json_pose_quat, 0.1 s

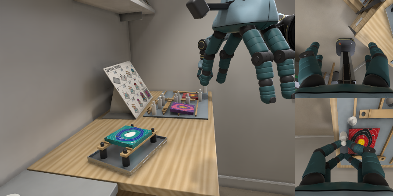R -13 -765 124, 0 0 -100, 81 -59 0, 6, tips 18 -11 130, 19 11 131, -19 6 129, -19 -5 129. L 497 40 303, 0 0 -100, 0 -100 0, 112, tips 19 66 131, 19 -66 131, -19 -66 131, -19 66 131. Base. Camera 739 286 372, -32 -91 -26, -94 34 -6
{"right": {"position": [-0.013, -0.765, 0.124], "rotation": [0.000, 0.891, 0.454, 0.000], "gripper": 0.006, "thumb": [0.018, -0.011, 0.130], "index": [0.019, 0.011, 0.131], "middle": [-0.019, 0.006, 0.129], "ring": [-0.019, -0.005, 0.129]}, "left": {"position": [0.497, 0.040, 0.303], "rotation": [0.001, -1.000, 0.000, 0.001], "gripper": 0.112, "thumb": [0.019, 0.066, 0.131], "index": [0.019, -0.066, 0.131], "middle": [-0.019, -0.066, 0.131], "ring": [-0.019, 0.066, 0.131]}, "base": [0.000, 0.000, 0.000]}

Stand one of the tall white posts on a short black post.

{"right": {"position": [0.039, -0.756, 0.176], "gripper": 0.000, "thumb": [0.018, 0.000, 0.126], "index": [0.019, -0.008, 0.122], "middle": [-0.019, -0.007, 0.122], "ring": [-0.019, 0.008, 0.122]}}
